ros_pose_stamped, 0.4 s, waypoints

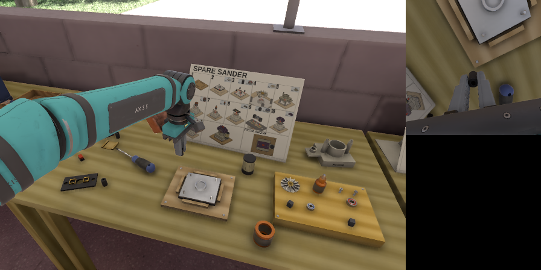R 649 -13 927, 0 0 -100, -100 9 0, 14. Camera 138 -316 1434, 73 32 -60, 41 -91 1
pose: {position: {x: 0.6487, y: -0.0132, z: 0.9274}, orientation: {x: -0.675, y: 0.738, z: 0.000, w: 0.002}}
gripper: {position: 0.0142}

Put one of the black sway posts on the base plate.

pose: {position: {x: 0.6145, y: -0.0653, z: 0.9129}, orientation: {x: -0.675, y: 0.738, z: -0.001, w: -0.002}}
gripper: {position: 0.0004}
